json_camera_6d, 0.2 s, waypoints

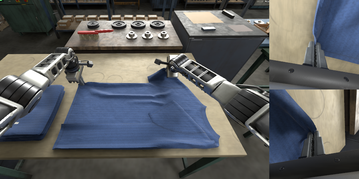R 193 -119 747, 0 -3 100, 1 -100 -3, 3. L -299 -38 722, 0 54 84, -1 84 -54, 3. Base. Head 0 49. Camera 1346, 0 -66 -75
{"right": {"position": [0.193, -0.119, 0.747], "rotation": [-1.000, -0.008, 0.004, 0.008, -1.000, -0.029], "gripper": 0.003}, "left": {"position": [-0.299, -0.038, 0.722], "rotation": [1.000, 0.006, -0.008, -0.009, 0.843, -0.538], "gripper": 0.003}, "base": [0.000, 0.000, 0.000], "head": [0.000, 0.850]}

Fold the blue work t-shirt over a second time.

{"right": {"position": [0.193, -0.120, 0.753], "rotation": [-1.000, -0.008, 0.004, 0.008, -0.999, -0.046], "gripper": 0.000}, "left": {"position": [-0.299, -0.038, 0.723], "rotation": [1.000, 0.008, -0.007, -0.010, 0.835, -0.550], "gripper": 0.000}, "base": [0.000, 0.000, 0.000], "head": [0.000, 0.850]}
